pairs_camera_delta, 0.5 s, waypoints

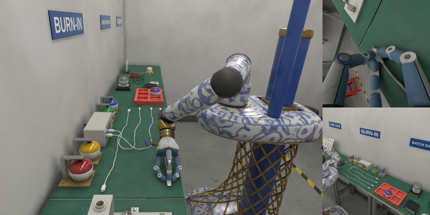R 27 250 779, 2 84 -54, -5 54 84, 10, tips 0 -10 144, 14 4 145, -14 4 145. Base. Camera 535, 4 -93 -37

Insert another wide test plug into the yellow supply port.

position x=+1 y=-28 z=-12 rotation rx=-0.1 ry=+0.0 rz=-0.1 grip=-10 thumb thumb_x=+0 thumb_y=+4 thumb_z=-2 index index_x=-13 index_y=-3 index_z=-6 middle middle_x=+13 middle_y=-4 middle_z=-6 | base forward=+0 left=+0 turn_left=+0.0
